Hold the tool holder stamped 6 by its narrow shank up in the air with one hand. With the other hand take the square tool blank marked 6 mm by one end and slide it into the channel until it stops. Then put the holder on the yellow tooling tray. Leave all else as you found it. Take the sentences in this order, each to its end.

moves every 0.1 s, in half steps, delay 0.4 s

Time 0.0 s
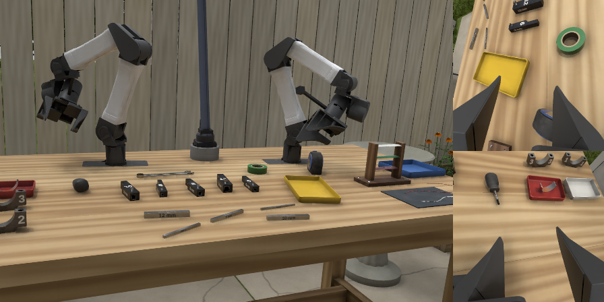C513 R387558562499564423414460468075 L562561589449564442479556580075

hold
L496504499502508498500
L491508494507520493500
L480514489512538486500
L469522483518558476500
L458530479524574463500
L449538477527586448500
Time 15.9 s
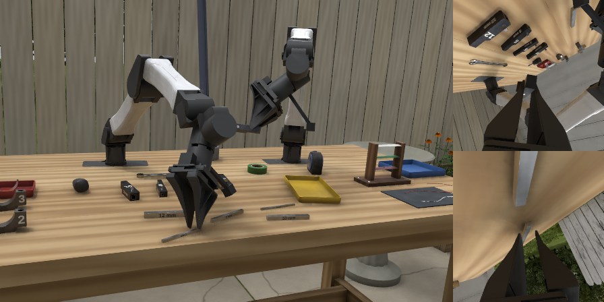C513 R488589463484575435590484459020 L519549533422561485474448419012

R506516499502502498500
R504522501
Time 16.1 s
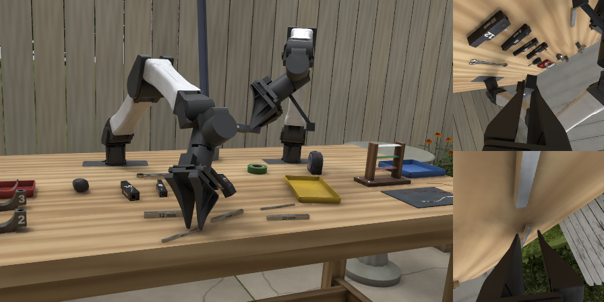C513 R488590463484574435590484459026 L519549533422561485474448419012

hold
R509506496499502494474
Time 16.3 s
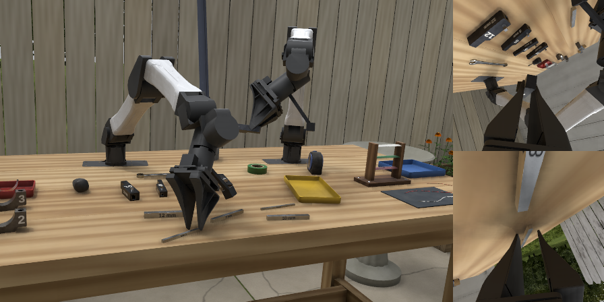C513 R488590463482574435590485459026 L519549533422561485474448419012

R509498494
hold
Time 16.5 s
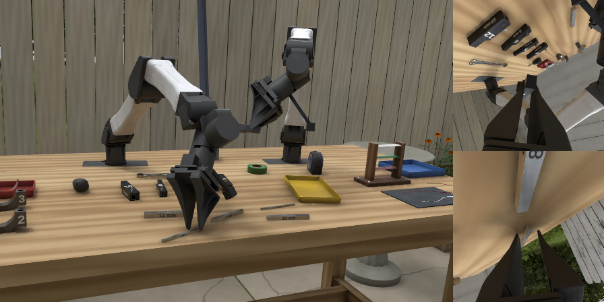C513 R488590463481574435590486459026 L519549533422561485474448419012

hold
hold
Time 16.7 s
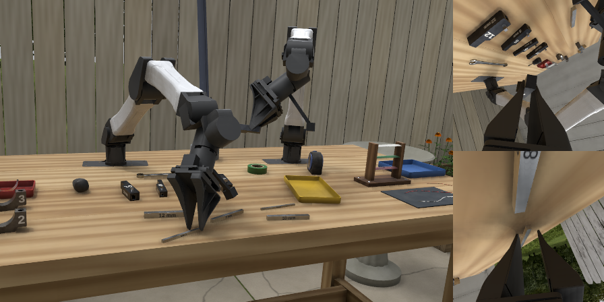C513 R489590463482574435590485459026 L519549533422561485474448419012

hold
R493484505502500498500
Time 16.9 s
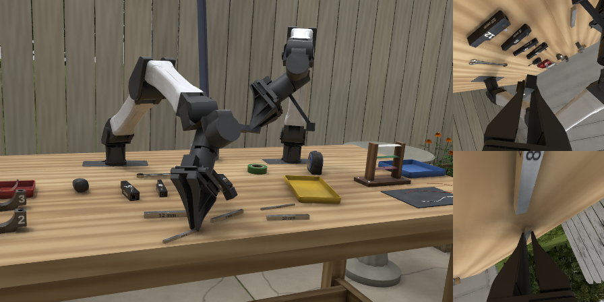C513 R489590462482573434590485458005 L519549533422561485474448419012

R485452507500500498500
R480416514498498500500
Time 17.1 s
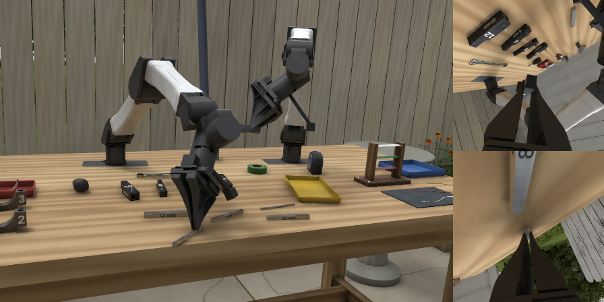C513 R489590462482573434590485458005 L519549533422561485474448419012

R480386522498492500500
R479376532498484502500
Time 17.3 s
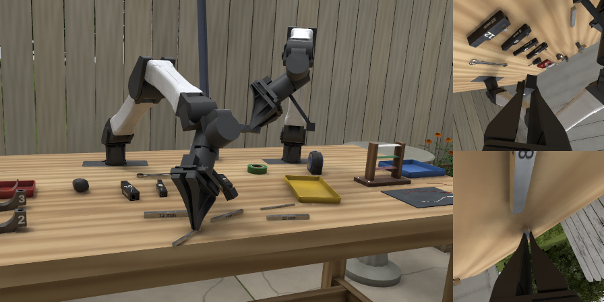C513 R489590462482573434589484458005 L519549533422561485474448419012

R478380545499476506500
R477390555500470510500
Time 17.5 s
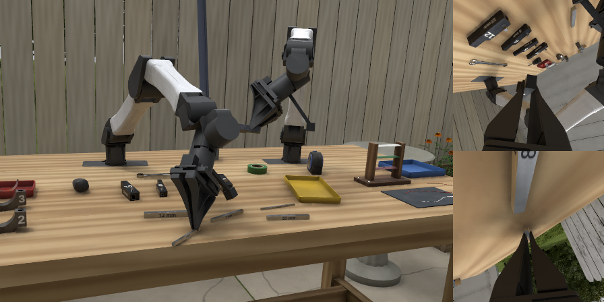C513 R487589463482573435589485458005 L520549533422561485474448419012

R478398561496466513500
R477404563494462513500
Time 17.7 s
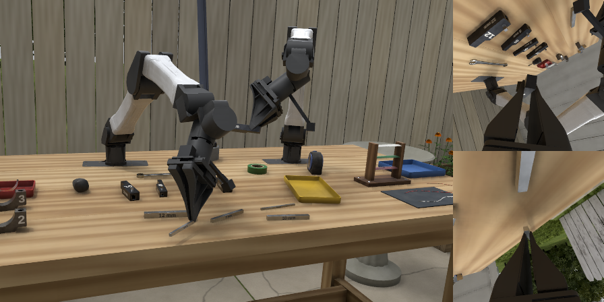C513 R486581464483573434590484459005 L519549533422561485474448419012

R476410569493458516500
R474414572491454516500
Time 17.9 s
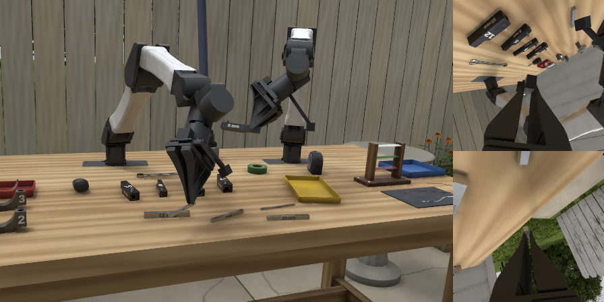C513 R484574468484572433592486463005 L519549533422561485474448419012

R473416576489452518500
R472420580487450521500
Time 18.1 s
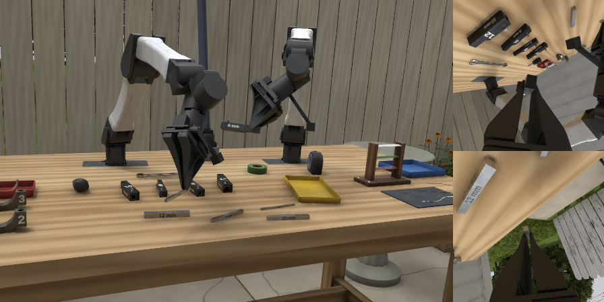C513 R480569475486573433595490469005 L519549533422561485474448419012

R473424584486448523500
R473430588486446525500
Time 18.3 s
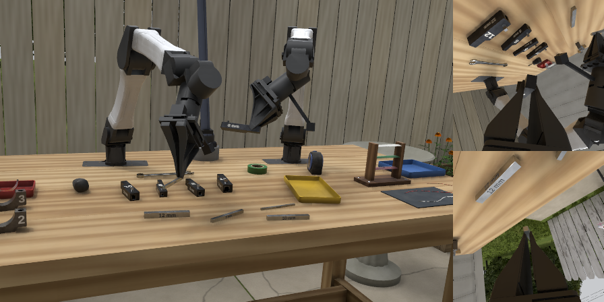C513 R478566480488572432597493475005 L519549533422561485474448419012

R472436592487444527500
R473450600487442529500
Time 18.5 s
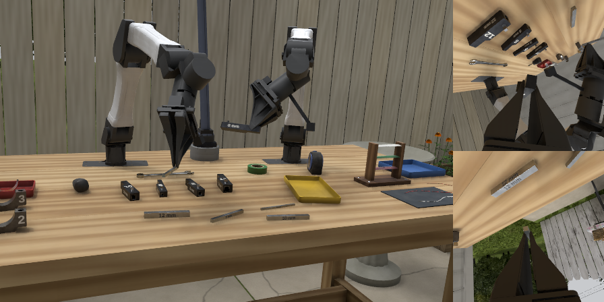C513 R474561489492571430599499488005 L519549533422561485475448419012

R473464609490440532500
R476480612492438536500
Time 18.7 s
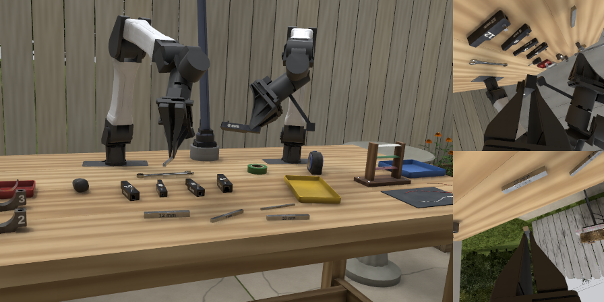C513 R471558496497570429600505500005 L519549533422561485475448419012

R477492610495436538500
R476504614497434539500
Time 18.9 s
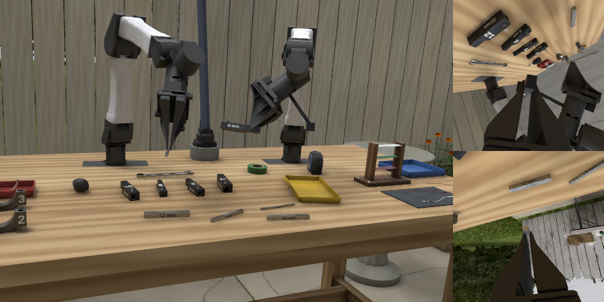C513 R469556501501569428599509510005 L519549533422561485475448419012

R475510620497432541500
R476518626497430541500
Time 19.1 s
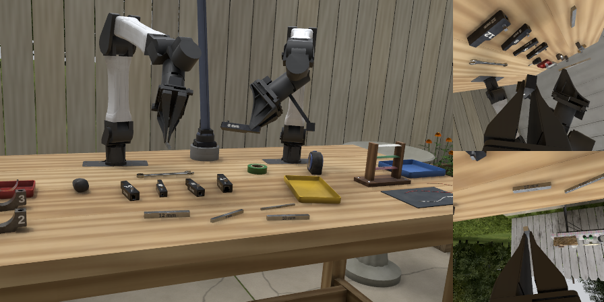C513 R467554511508568427595518527005 L519549533422561485475448419012

R476524628497430541500
R479530630497428539500
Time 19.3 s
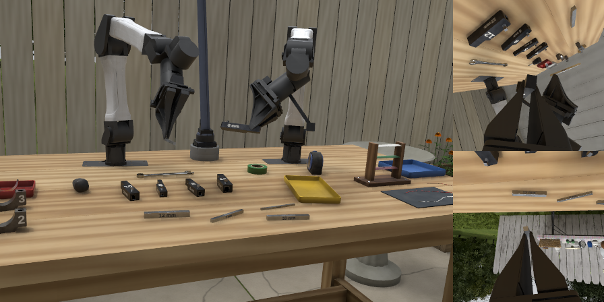C513 R466553519514568428588525540005 L519549533422561485475448419012

R480534626497430537500
R482538613498436535500
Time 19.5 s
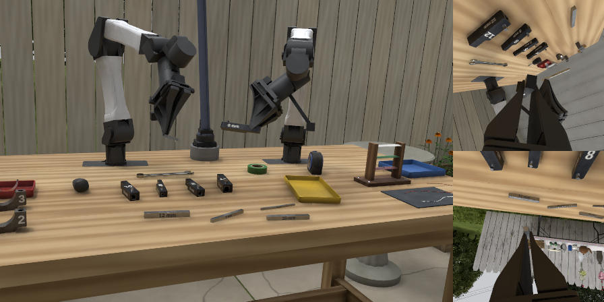C513 R465553527521569430578531554005 L519549533422561485475448419012

R483538597499444531500
R483538574501458526500
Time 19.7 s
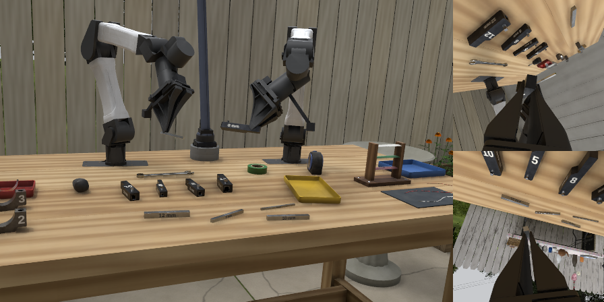C513 R464553537528570434564538567005 L519549533422561485475448419012

R481536554502468522500
R480536538504480520500
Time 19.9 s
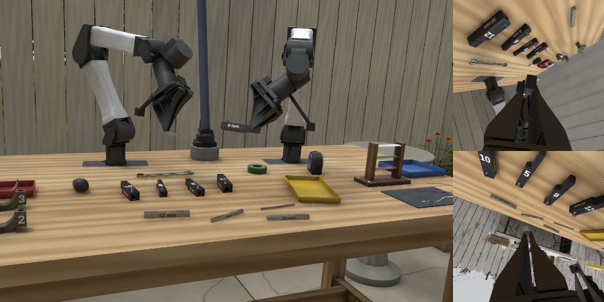C513 R464555546535571439549542576005 L519549533422561485475448419012

R480532526503486518500
R485526517
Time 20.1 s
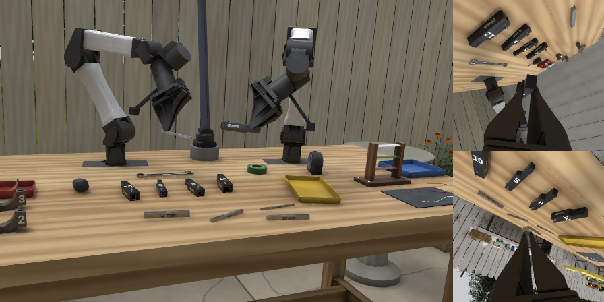C513 R463556553539573444534545582005 L519549533422561485475448419012

R488516510
hold
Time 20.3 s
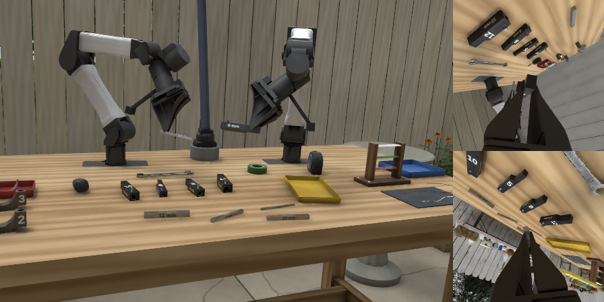C513 R462557556540574446527546584005 L519549533422561485475448419012

R498500502500498502500
R500494500
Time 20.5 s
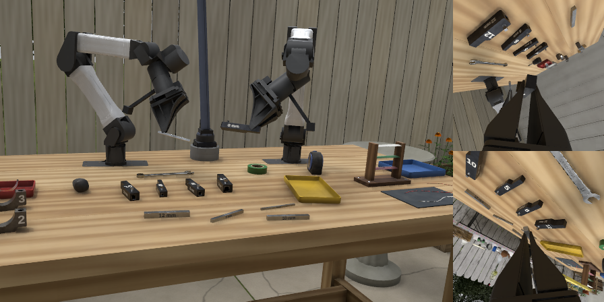C513 R460558558539576449522547586005 L519549533422561485475448419012

R505494495498498498500
R512494490497498496500
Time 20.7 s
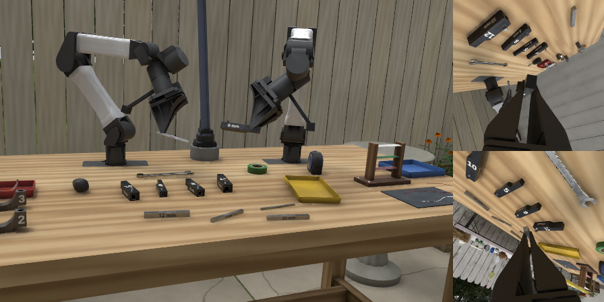C513 R460558558539576449521547586005 L519549533422561485475448419012

R516492487495496497500
R521486484
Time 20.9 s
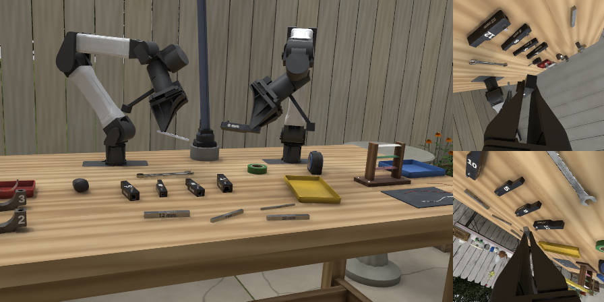C513 R460557558540576449521547586005 L519549533422561485475448419012

R525482481
R525482481493496493500
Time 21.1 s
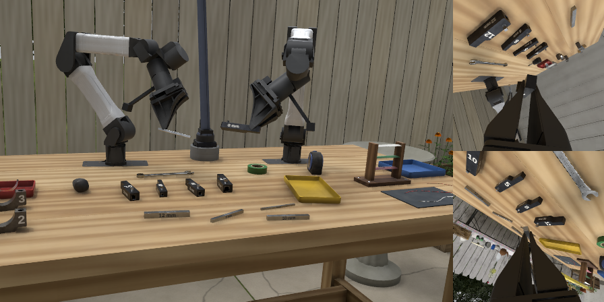C513 R461555558542574448522547585005 L519549533422561485475448419012

R525482481
R523484482493496495500
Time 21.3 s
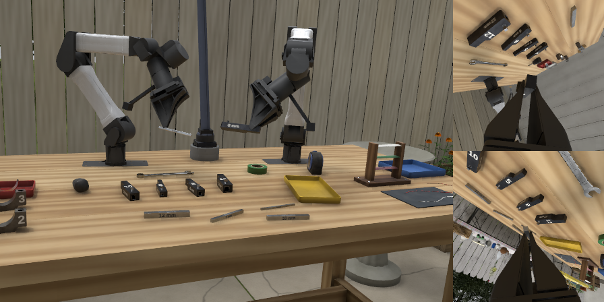C513 R462553557543574447523547585005 L519549533422561485475448419012

R525484481
R527486483
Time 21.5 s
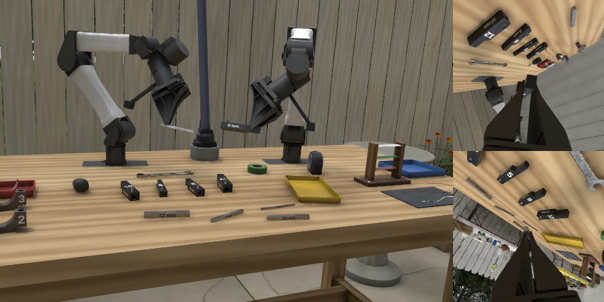C513 R464551555545572447524548584005 L519549533422561485475448419012

R531490482
R533492482495498497500
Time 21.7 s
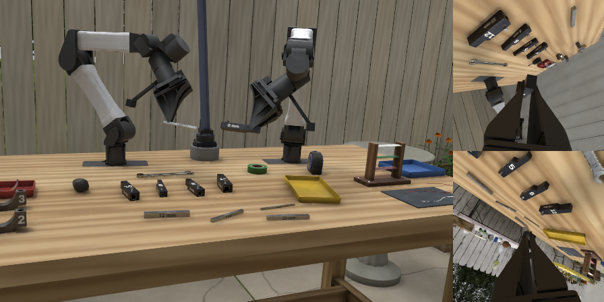C513 R466549554546570446525549584005 L519549533422561485475448419012

R533498482496498499500
R533502482
